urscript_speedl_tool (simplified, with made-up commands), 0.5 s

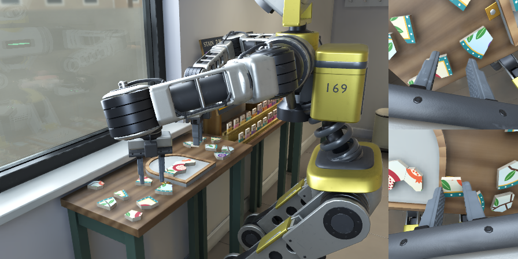R 1 417 1132, 0 100 0, 26 0 97, 28. L -124 430 884, -1 100 1, 98 1 19, 41. Base. Camera 488, -1 32 95, 100 3 0

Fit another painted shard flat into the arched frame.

right: speedl(in_tool([0.003, -0.046, 0.010, -0.01, 0.00, -1.86]), a=5)
right: rq_move(202)
left: speedl(in_tool([-0.122, -0.073, 0.009, -0.01, -0.01, -1.18]), a=5)
left: rq_move(161)
set_base([0.000, 0.000, 0.000])
